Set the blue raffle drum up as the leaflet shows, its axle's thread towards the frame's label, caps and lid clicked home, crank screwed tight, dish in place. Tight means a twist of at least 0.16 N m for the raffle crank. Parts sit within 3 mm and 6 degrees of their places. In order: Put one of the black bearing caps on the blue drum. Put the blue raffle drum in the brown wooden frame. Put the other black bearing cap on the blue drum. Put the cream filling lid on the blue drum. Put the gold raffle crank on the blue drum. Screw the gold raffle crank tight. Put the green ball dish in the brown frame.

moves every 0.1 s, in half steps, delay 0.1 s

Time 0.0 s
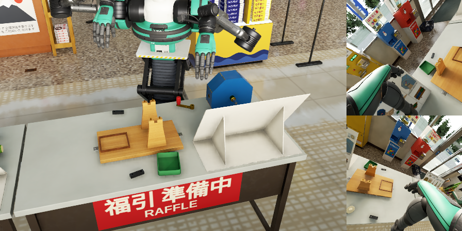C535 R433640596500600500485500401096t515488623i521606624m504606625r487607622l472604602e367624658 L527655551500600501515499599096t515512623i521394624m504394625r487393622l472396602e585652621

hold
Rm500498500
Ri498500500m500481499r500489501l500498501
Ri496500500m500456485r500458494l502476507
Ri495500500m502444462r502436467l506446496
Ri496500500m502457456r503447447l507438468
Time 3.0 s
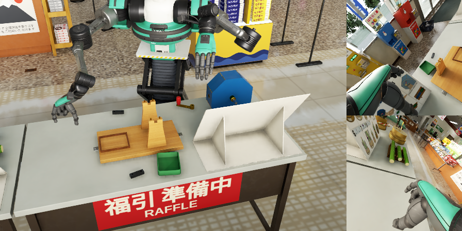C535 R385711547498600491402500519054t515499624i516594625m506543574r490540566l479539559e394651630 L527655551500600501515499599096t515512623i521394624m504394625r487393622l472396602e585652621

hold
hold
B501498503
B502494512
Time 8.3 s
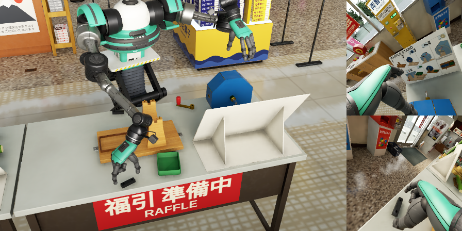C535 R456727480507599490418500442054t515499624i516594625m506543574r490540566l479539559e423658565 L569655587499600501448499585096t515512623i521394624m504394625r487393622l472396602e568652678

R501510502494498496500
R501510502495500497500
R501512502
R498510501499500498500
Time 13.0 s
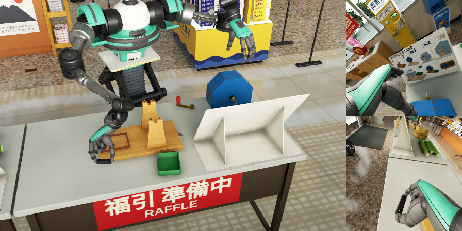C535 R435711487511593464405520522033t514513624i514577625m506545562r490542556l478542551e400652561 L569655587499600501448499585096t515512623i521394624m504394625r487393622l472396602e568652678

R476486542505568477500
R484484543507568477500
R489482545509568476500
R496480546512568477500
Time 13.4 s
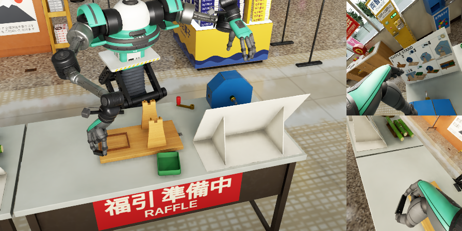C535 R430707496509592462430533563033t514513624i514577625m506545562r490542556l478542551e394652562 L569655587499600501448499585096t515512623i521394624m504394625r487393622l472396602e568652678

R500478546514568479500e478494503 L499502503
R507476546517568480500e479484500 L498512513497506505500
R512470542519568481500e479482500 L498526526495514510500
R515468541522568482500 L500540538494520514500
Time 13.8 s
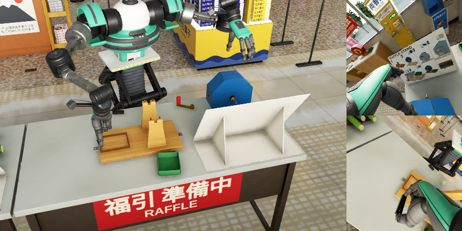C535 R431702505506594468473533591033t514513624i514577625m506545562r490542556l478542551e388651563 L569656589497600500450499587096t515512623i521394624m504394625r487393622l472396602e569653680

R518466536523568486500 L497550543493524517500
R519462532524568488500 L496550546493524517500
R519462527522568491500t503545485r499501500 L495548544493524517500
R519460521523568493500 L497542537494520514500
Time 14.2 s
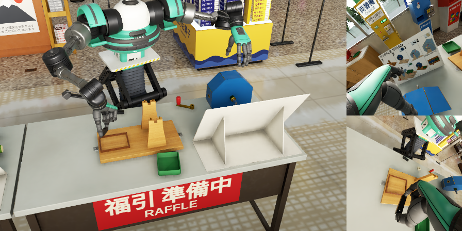C535 R434695512502598481521518596033t514513624i514577625m506545562r490542556l478542551e385650563 L568666598486599496465499594096t515512623i521394624m504394625r487393622l472396602e569656696

R519460515523568495500 L497538530495516512500
R521462506522568497500 L498534520497510509500
R519466500521568501500 L500532513497506505500
R517468493522568503500 L500526506499502503500
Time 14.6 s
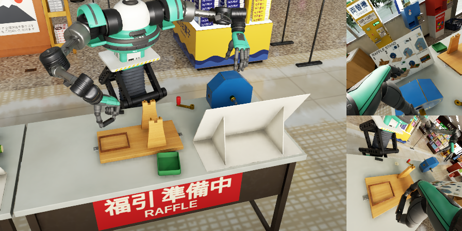C535 R438687516499600497565503576033t513514624i514577625m506545562r489543556l478542551e382650564 L567674603478597495475500597096t515512623i521394624m504394625r487393622l472396602e567655708

R513472489521568506500 L499522504499502503500
R512476484520568508500 L499518503
R511480482518564509500 L500514500
R508488487510540505500 L500508500
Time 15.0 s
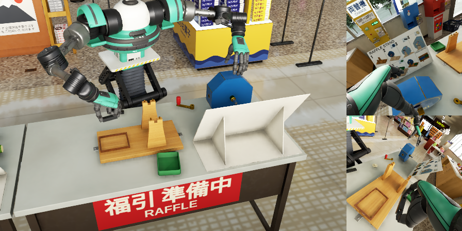C535 R441681514496599514593498537033t513514624i514577625m506545562r489543556l478542551e380649564 L566679604476597494476500597096t515512623i521394624m504394625r487393622l472396602e566654712

R503496495503516503500
hold
hold
L500520500t500498501i500502501m500503500r500503500l500502501
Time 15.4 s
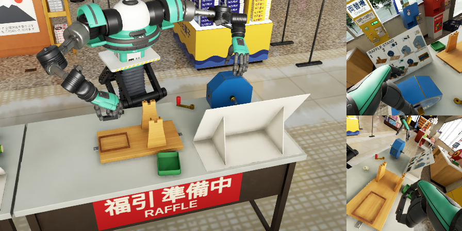C535 R442681512496598517597500525033t513514624i514577625m506545562r489543556l478542551e380649564 L567679604476597494476500597096t515512623i521394624m504394625r487393622l472396602e566654712

L499540498t500496501i500505501m500505500r500505500l500503502
L500546500502500499500t500496501m500505500r500505500
L502538499t500494501i500506501m500505500r500505500
R500498500 L500532500t500494500i500505500m500505500r500505500l500503502
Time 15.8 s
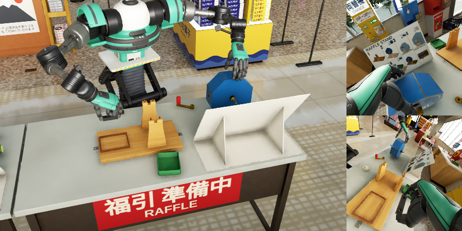C535 R442681512496598517597500525033t513514624i514577625m506545562r489543556l478542551e380649564 L567687603477597495476500597094t515508624i521399625m504399625r488398622l472398604e566655713

L500526500t500495500i500505500m500505500r500505500l500503502
L500514500t500496500i500504500m500505500r500505500l500503502
L500504500t500495500i500504500m500505500r500505500l500503502
Lt500495500i500504500m500505500r500505500l500504502
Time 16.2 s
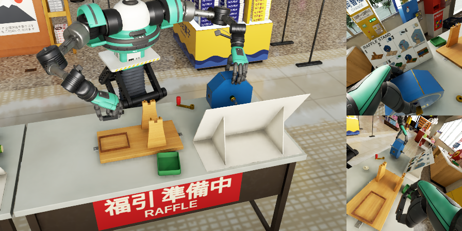C535 R442680512496598517597500525033t513514624i514577625m506545562r489543556l478542551e380649564 L567691603477597495476500597082t515502624i521405626m504405625r488404622l472402606e565656713

Lt500495500i500501500m500505500r500505500
Lt500493500i500503500m500502500r500505500l501505502
Lt501474500i500512501m500506500r500503500l500501500
Lt502457494i499522500m500511499r500505500l500502501
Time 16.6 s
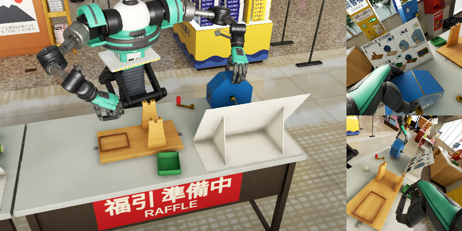C535 R442680512496598517597500525033t513514624i514577625m506545562r489543556l478542551e380649564 L567691603477597495476500597077t516499624i521407625m504407625r487408621l472406607e565656713

Lt502451491i499524499m500513499r500507500l500502501
Lt502451490i499525498m500514498l501503501
Li500526498
Lm501514499l501502501
Lr501507500l501506502
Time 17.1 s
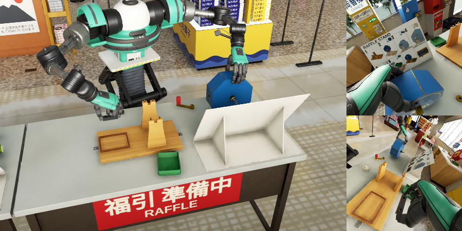C535 R442680512496598517597500525033t513514624i514577625m506545562r489543556l478542551e380649564 L567691603477597495476499597073t516497625i520408625m504408625r487408621l472407608e565656713

L497494499
L488464489t501452490l501502501
Rt506544486 L475430474r501507500l501502501
L453414446
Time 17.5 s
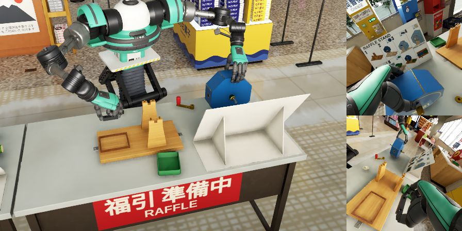C535 R442680512496598517597500525033t513514624i514577625m506545562r489543556l478542551e380649564 L565687602476597495476499597073t518497625i521409625m504409625r487409621l472408608e566657712

L434420425t498451490l501501500e508530394
L423428411e504520377
L422432409l501503501
L421436412
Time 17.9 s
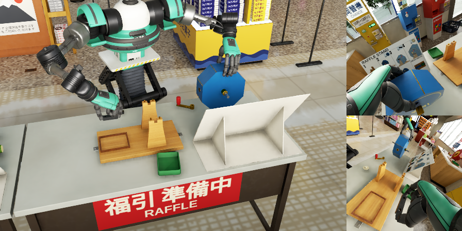C535 R442680512496598517597500525033t514513624i514577625m506545562r489543556l478542551e380648564 L552672586477597495476499597073t516497625i521409625m504408625r488409621l472407608e567662692

L419434413
L419434413498498501500
L418438415l501500500
L412448421
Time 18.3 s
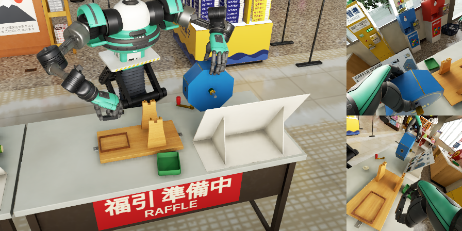C535 R442680512496598517597500525033t514513624i514577625m506545562r489543556l478542551e380648564 L536660568476597495476499597073t516497625i521409625m504408626r488409621l472407608e563660665

L401466433
L388492452
L378514468
Rt503545485 L373526478
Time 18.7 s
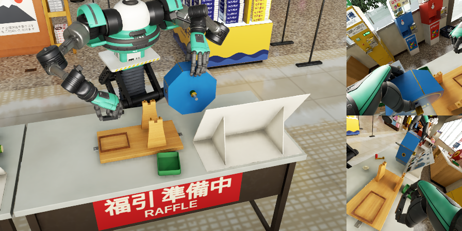C535 R442681512496598517597500525033t514513624i514577625m506545562r489543556l478542551e380648564 L514656555477597496476499597073t516497625i521409625m504408626r488408621l473406607e553654647

L374526480e451504453
L380524480498498501500t500452490l499501500e449500453
L389524481e449500458
L413528486
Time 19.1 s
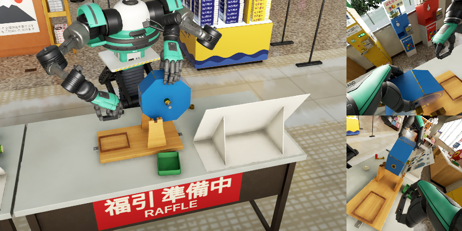C535 R442681512496598517597500525033t513514624i514577625m506545562r489543556l478542551e380648564 L489662550477597494475499597073t516497625i521409625m504408626r488408621l472406607e543656636

L443528491l500502501
L472528497
L489526499
L498514501l501500500
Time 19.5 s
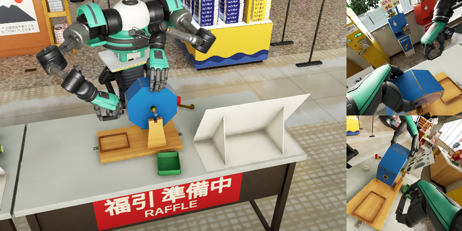C535 R442681512496598517597500525033t513514624i514577625m506545562r489543556l478542551e380648564 L478669548477597494475499597073t516497625i521409625m504408626r488408621l472407608e536658632

hold
hold
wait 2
L501494504
hold
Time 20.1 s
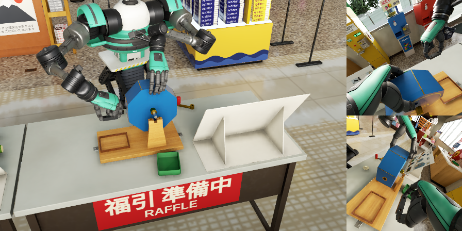C535 R442681512496598517597500525033t513514624i514577625m506545562r489543556l478542551e380648564 L478671548477597494475500597073t515497625i521409625m504408626r488408621l472406607e536659632

hold
L499494503l499500500
hold
hold
L501496502
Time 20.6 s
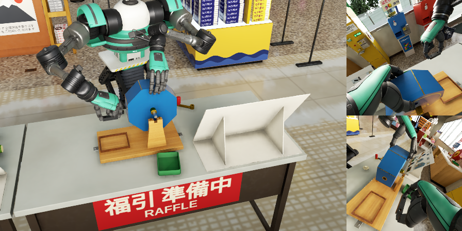C535 R442681512496598517597500525033t513514624i514577625m506545562r489543556l478542551e380648564 L478671548477597494475500597073t515497625i521409625m504408626r488408621l472406607e536659632

L500500500501502497500
L500504500
L500506500501502497500
L500506500501502497500
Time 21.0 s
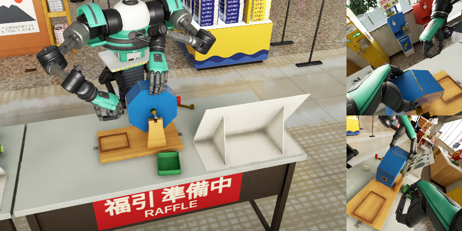C535 R442681512496598517597500525033t513514624i514577625m506545562r489543556l478542551e380648564 L478672548478597495476499597073t515497625i521409625m504408626r488408621l472406607e536659632

Rt506545485 L500506500
L501504502
L501506502499500498500
L501504502
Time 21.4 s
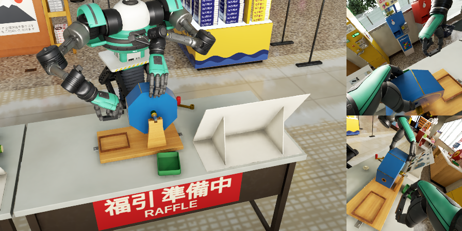C535 R442681512496598517597500525033t514514624i514577625m506545562r489543556l478542551e380648564 L478674548479598496476499597073t515497625i521409625m504408626r488408621l471406607e536660632

L499506503
L501506502
L501506502
L501506502
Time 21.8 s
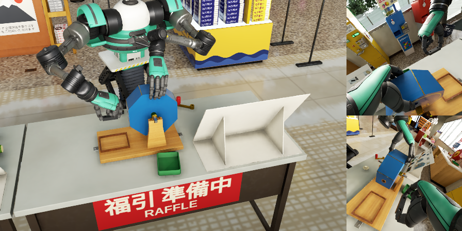C535 R442681512496598517597500525033t515514624i514577625m506545562r489543556l478542551e380648564 L478677548479598496476499597073t515497625i521409625m504408626r488408621l471406607e536661633

L499506503
L499506503
L501504502l501500500
L501502502
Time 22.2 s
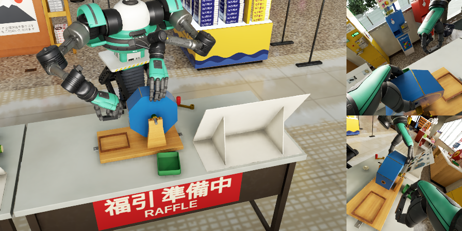C535 R442681512496598517597500525033t515514624i514577625m506545562r489543556l478542551e380648564 L478679548479598496476499597073t515497625i521409625m504408626r488408621l472406607e536662633

hold
L500502500r500508501l500499500
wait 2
Rt503545485 L500508500t499475498i500513500m500507499r500504500
Lt500501500i500501500m500501500r500500499
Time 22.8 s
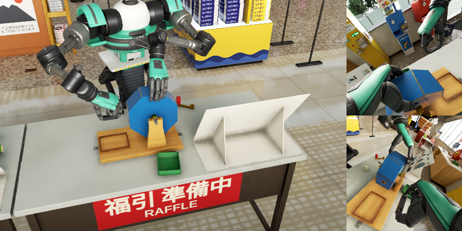C535 R442680512496598517597500525033t515514624i514577625m506545562r489543556l478542551e380648564 L478679548479598496476499597073t515497625i521409625m504408626r487408622l472405607e536662633

Li500499500m500499500r500499500
L498504501t500501500i500498500m500498500r500498500l500498499
Lt500501500i500498500m500498500r500497500l500497499
L499492503t500501500i500497500m500497500r500497500l500496498
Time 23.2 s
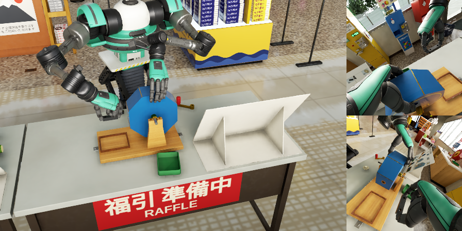C535 R442681512496598517597500525032t513514624i514577625m506545562r489543556l478542551e380648564 L478680548480598496476499597079t515500624i521407625m504407625r487407622l472405607e536662633

L501466502t500508500i500492500m500492500r500492500l500495498
L501436502t500512498i500489499m500488500r500488500l500492496
L500426500t500510498
L500436500e496460487
